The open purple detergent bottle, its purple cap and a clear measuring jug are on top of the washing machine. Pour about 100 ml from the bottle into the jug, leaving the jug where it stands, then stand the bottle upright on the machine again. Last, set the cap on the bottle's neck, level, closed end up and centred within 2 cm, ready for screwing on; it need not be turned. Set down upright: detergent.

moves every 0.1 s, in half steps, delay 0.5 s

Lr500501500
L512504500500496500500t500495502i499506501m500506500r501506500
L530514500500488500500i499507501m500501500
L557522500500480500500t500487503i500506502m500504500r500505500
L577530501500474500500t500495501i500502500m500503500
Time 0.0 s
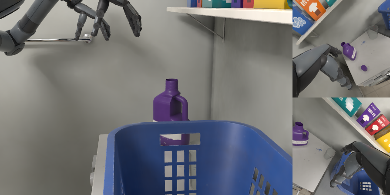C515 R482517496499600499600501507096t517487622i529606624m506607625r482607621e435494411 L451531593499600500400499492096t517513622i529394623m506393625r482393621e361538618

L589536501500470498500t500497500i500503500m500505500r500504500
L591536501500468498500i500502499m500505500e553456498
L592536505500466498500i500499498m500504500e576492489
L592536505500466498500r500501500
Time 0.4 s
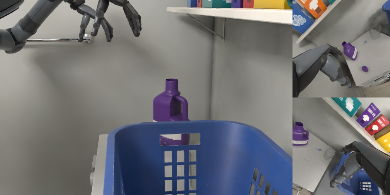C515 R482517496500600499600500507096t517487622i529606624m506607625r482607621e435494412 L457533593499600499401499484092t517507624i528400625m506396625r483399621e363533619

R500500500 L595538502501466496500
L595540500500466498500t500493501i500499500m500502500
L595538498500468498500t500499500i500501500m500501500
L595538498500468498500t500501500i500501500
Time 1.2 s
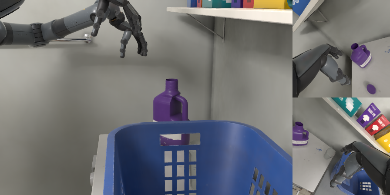C515 R482517496500600499600500507096t517487622i529606624m506607625r482607621e435493411 L497550595499600499420499440080t517500624i528403625m506404625r483403621e396531611

L569528498500476498500
L557524498500480498500
L543518498502484498500
L531512498502490498500
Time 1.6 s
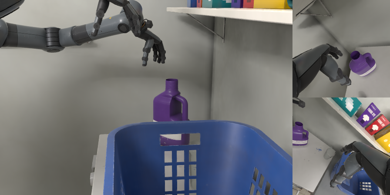C515 R482517496500600499600500507096t517487622i529606624m506607625r482607621e435493411 L516558595499600499437499423083t517503624i528404625m506403625r483403621e414533596

L518506499500494498500
L508502499
hold
hold
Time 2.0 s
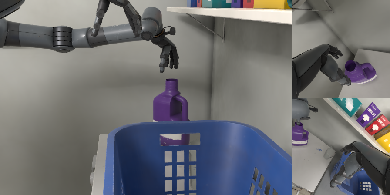C515 R482517496500600499600501507096t517487622i529606624m506607625r482607621e435493411 L528563595499600500450499414083t517503624i528404625m506403625r483403621e426530581

L500502500t500501500m500501500r500501500
L500518502t500496500i500504500m500504500r500505500
L499534506t500496500
L501546508m500503500r500503500
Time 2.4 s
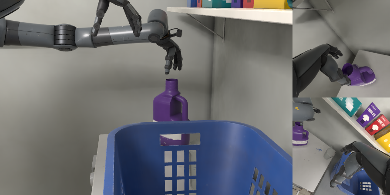C515 R482517496500600499600501507096t517487622i529606624m506607625r482607621e435493411 L531564595500600500452500412083t517503624i528404625m506403625r483403621e428529576

L501550506i500502500
L501548504t500492501i500506501m500504500
L500542502t500499500i500501500m500501500
L500534500i500498500
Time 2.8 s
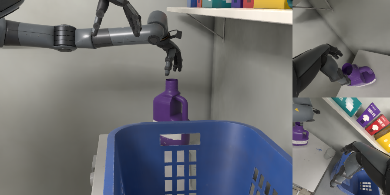C515 R482517496499600499600501507096t517487622i529606624m506607625r482607621e435494411 L531567596500600500452500412077t517500624i528407625m506406625r483407621e428531577

L500524500m500498500
L500512500m500499500
hold
hold
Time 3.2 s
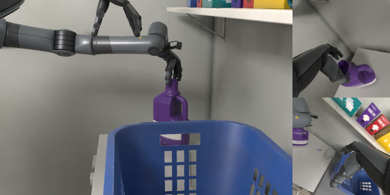C515 R482517496499600499600501507096t517487622i529606624m506607625r482607621e435494411 L531578597500600500452500412069t517496624i527411625m506409625r483407621e428535576

Lt500499500i500502500m500503500r500503500
Lt500497500i500504500m500505500r500505500
Lm500505500r500505500
Lt500497500i500504500m500505500r500505500
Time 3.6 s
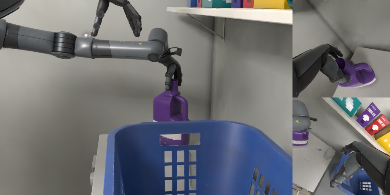C515 R482517496499600499600501507096t517487622i529606624m506607625r482607621e435494411 L531581597500600500452500412074t517498624i528408625m506408625r483407621e428536575

Lt500497500i500504500m500505500r500505500
Lt500497500i500504500m500505500r500505500
Lt500497500i500504500m500505500r500505500
Lt500497500i500504500m500505500r500505500
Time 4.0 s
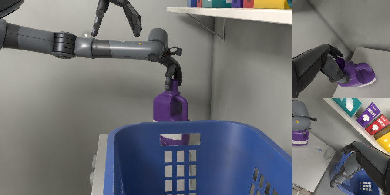C515 R482517496499600499600501507096t517487622i529606624m506607625r482607621e435494411 L531581597500600500452500412068t517496624i527411625m506412625r484412621e428536575

Lt500497500i500504500m500505500r500505500
Lt500502500i500504500m500505500r500505500
Li500505500m500505500r500505500
Lt500501500i500505500m500505500r500505500
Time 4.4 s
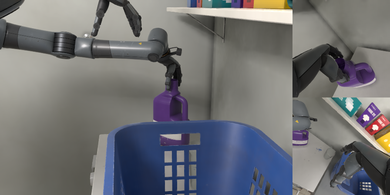C515 R482517496499600499600501507096t517487622i529606624m506607625r482607621e435494411 L531581597500600500452500412060t517493624i527415625m506418625r484418621e428536575

Lt500501500i500505500m500505500r500505500
Li499505500m500505500r500505500
Li499506500m500505500r500505500
Li499506500m500505500r500505500
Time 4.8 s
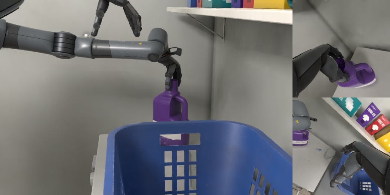C515 R482517496499600499600501507096t517487622i529606624m506607625r482607621e435494411 L531581597500600500452500412056t517495624i527421625m506424625r485424621e428536575

Lt500499500i499506500m500505500r500505500
Lt500499500i499506500m500505500r500505500
Lt500499500i499506500m500505500r500505500
Li499506500m500500499r500505500
